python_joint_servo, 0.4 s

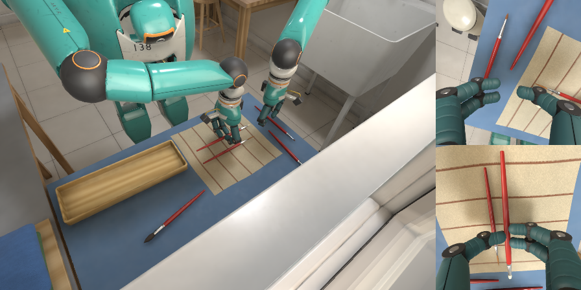R joints 83 16 -80 82 -104 81 84, 398 72 34, -1 0 -100, -100 1 1, 3, tips 0 -12 129, 12 8 130, -12 8 130. L joints 75 64 -84 108 -100 70 -7, 415 227 43, 0 0 -100, 36 -93 0, 23, tips 0 21 130, 12 -19 131, -12 -19 131. Torso joints 484. Base. Camera 775 -249 615, -49 38 -78, 57 82 5
right.servo_j([1.441, 0.282, -1.405, 1.436, -1.811, 1.407, 1.462])
right.gripper.move(0.003)
right.move_thumb(0.000, -0.012, 0.129)
right.move_index(0.012, 0.008, 0.130)
right.move_middle(-0.012, 0.008, 0.130)
left.servo_j([1.306, 1.109, -1.458, 1.888, -1.742, 1.225, -0.117])
left.gripper.move(0.023)
left.move_thumb(0.000, 0.021, 0.130)
left.move_index(0.012, -0.019, 0.131)
left.move_middle(-0.012, -0.019, 0.131)
torso.move(0.484)
base.move(0.000, 0.000, 0.000)

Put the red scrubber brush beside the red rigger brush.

right.servo_j([1.441, 0.282, -1.404, 1.436, -1.812, 1.406, 1.461])
right.gripper.move(0.000)
right.move_thumb(0.000, -0.009, 0.127)
right.move_index(0.012, 0.007, 0.129)
right.move_middle(-0.012, 0.007, 0.129)
left.servo_j([1.297, 1.195, -1.476, 1.896, -1.723, 1.187, -0.479])
